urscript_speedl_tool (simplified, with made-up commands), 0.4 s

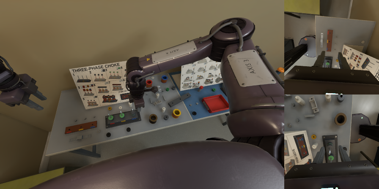R -23 550 299, 0 100 0, 25 0 -97, 44. L -439 397 231, 1 100 0, -22 0 97, 41. Base. Camera 711, 0 82 57, 100 0 0

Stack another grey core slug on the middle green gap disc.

right: speedl(in_tool([0.210, 0.067, 0.083, 0.00, -0.01, -0.16]), a=5)
right: rq_move(154)
left: speedl(in_tool([-0.002, 0.001, 0.000, 0.00, 0.00, 0.00]), a=5)
left: rq_move(160)
set_base([0.000, 0.000, 0.000])
